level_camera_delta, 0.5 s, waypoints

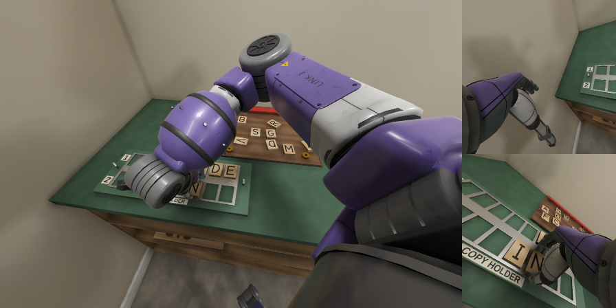R -115 411 248, 3 100 1, 17 -1 99, 49, tips 14 14 124, 24 78 125, 6 78 125, -10 43 56. L -472 201 90, 0 100 0, 64 0 -77, 96, tips 15 12 123, 21 -106 124, 4 -106 125, -13 -107 122. Base. Head -40 47. Camera 448, 0 73 68, 100 0 0

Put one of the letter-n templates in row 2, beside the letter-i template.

R501501501499500503487t500499500i500501500m500501500r500499501 L500500500 B500500500
